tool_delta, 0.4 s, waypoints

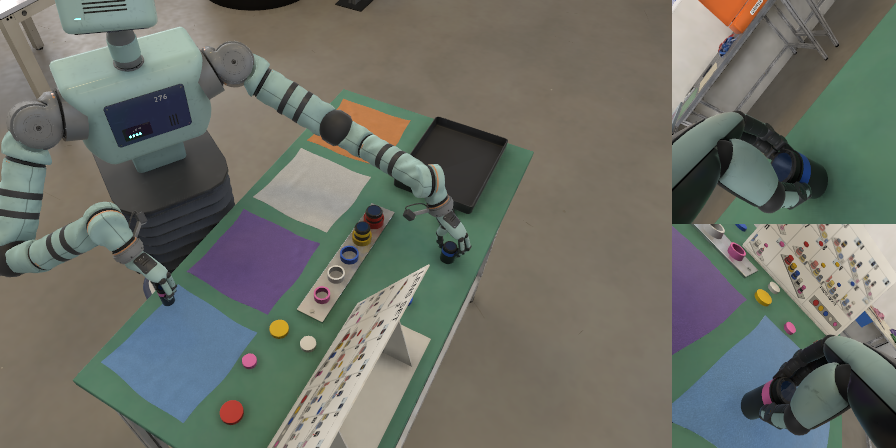R -393 1007 669, 0 100 0, 82 0 -57, 22, tips 12 21 104, 17 56 105, 3 56 105. L 286 1060 826, 0 100 0, -81 0 58, 30, tips 13 -18 104, 18 -61 105, 3 -61 105. Base. Camera 1103, 0 76 65, 100 0 0

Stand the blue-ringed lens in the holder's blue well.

R500500500500500500485t503527490i499480492m501492497 L500499495500500500485t503471490i499520494m501512496 B500500500
